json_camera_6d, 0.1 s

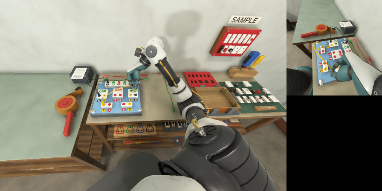R -50 -46 583, -2 94 33, -84 -19 50, 0, tips 15 39 125, 16 55 126, 6 44 66, -10 42 59, -22 40 53. Base. Head -38 46. Camera 578, 5 -64 -77
{"arm": {"position": [-0.050, -0.046, 0.583], "rotation": [-0.537, 0.267, -0.800, -0.843, -0.194, 0.501], "gripper": 0.000, "thumb": [0.015, 0.039, 0.125], "index": [0.016, 0.055, 0.126], "middle": [0.006, 0.044, 0.066], "ring": [-0.010, 0.042, 0.059], "little": [-0.022, 0.040, 0.053]}, "base": [0.000, 0.000, 0.000], "head": [-0.662, 0.806]}

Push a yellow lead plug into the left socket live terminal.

{"arm": {"position": [-0.069, -0.058, 0.573], "rotation": [-0.427, 0.076, -0.901, -0.898, -0.156, 0.412], "gripper": 0.000, "thumb": [0.016, 0.046, 0.122], "index": [0.017, 0.048, 0.124], "middle": [0.006, 0.044, 0.065], "ring": [-0.010, 0.042, 0.059], "little": [-0.021, 0.040, 0.053]}, "base": [0.000, 0.000, 0.000], "head": [-0.662, 0.806]}
